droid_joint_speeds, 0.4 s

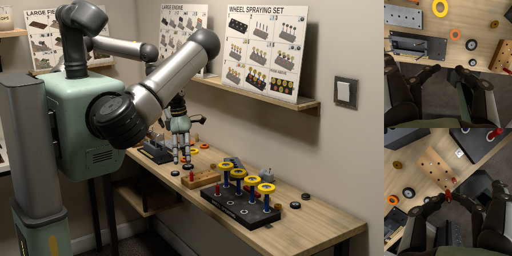R joints 119 -6 -112 99 -68 20 -33, 450 64 132, 9 -10 -99, -69 -73 1, 8, tips 0 -13 144, 23 88 140, 0 13 146, -23 89 140. L joints 130 52 -126 118 -73 12 -119, 499 295 172, 13 1 -99, 0 -100 -1, 28, tips 0 23 145, 23 -102 130, 0 -22 147, -23 -102 129. Torso joints 680. Base. Camera -371 -1229 718, 52 80 -31, 83 -56 -5

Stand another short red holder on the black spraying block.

[0.19, 0.57, -0.01, 0.53, -0.02, -0.04, -0.36, 1.00, 0.000, 0.000, 0.000, 0.000, -0.019, 0.009, 0.000, 0.000, 0.000, 0.000, 0.000, 0.000, 0.00, 0.00, 0.00, 0.00, 0.00, 0.00, 0.00, 0.78, 0.000, 0.000, 0.000, 0.000, 0.000, 0.000, 0.000, 0.000, 0.000, 0.000, 0.000, 0.000, 0.000, 0.000, 0.000, 0.000]
